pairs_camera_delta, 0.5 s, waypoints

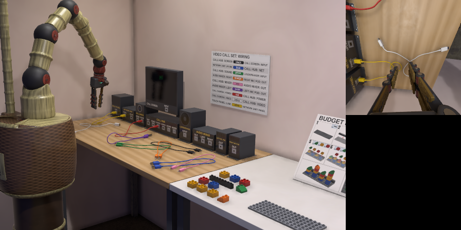R -471 -65 2655, -13 93 35, -69 18 -71, 32. Base. Camera 1451, 0 -98 -21

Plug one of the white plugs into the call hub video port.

position x=-51 y=+14 z=-58 rotation rx=-0.8 ry=-40.3 rz=-8.4 | base forward=+0 left=+0 turn_left=+0.0
